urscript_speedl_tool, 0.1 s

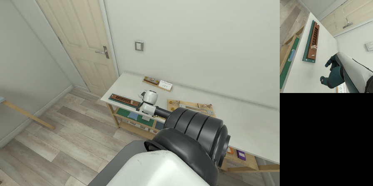R 43 614 461, 28 93 24, -64 -1 77, 21, tips 15 22 124, 15 72 126, 6 44 74, -10 40 66, -21 39 60. Base. Head -46 48. Camera 720, 0 75 66, 100 0 0

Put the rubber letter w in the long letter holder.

speedl(in_tool([-0.202, -0.046, 0.091, 0.70, 0.15, 1.82]), a=5)
rq_move(200)
set_thumb([0.000, 0.000, 0.000])
set_index([0.000, 0.000, 0.000])
set_middle([0.000, 0.000, 0.000])
set_ring([0.000, 0.000, 0.000])
set_little([0.000, 0.000, 0.000])
set_base([0.000, 0.000, 0.00])
set_head([0.00, 0.00])
